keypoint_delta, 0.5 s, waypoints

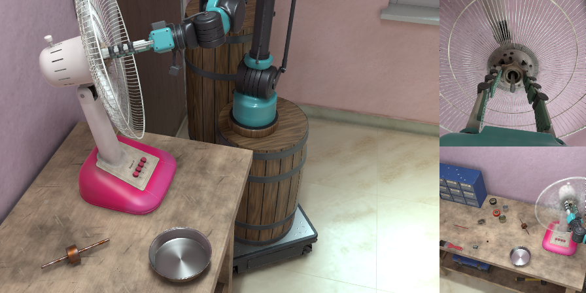R -269 638 1082, -97 19 -14, 1 -55 -83, 49. Camera 1937, 0 66 75, 100 -1 0

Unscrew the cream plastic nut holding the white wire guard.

R501500501487432492512566505
